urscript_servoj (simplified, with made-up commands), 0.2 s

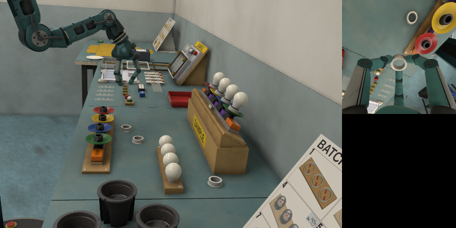R joints -41 10 100 -20 -74 -150, 416 242 962, 1 0 -100, -98 -17 -1, 34, tips 0 -26 152, 22 13 153, -22 13 152. Torso joints 835. Base. Camera 643 -1067 1318, -2 94 -34, 100 5 7
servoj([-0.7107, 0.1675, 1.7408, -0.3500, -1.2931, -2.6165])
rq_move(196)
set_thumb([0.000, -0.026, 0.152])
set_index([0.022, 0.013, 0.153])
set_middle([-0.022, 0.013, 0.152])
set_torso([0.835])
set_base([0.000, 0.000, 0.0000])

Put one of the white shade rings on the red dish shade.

servoj([-0.6709, -0.0121, 1.8487, -0.3340, -1.2192, -2.6269])
rq_move(221)
set_thumb([0.000, -0.020, 0.150])
set_index([0.014, 0.008, 0.150])
set_middle([-0.014, 0.007, 0.149])
set_base([0.000, 0.000, 0.0001])
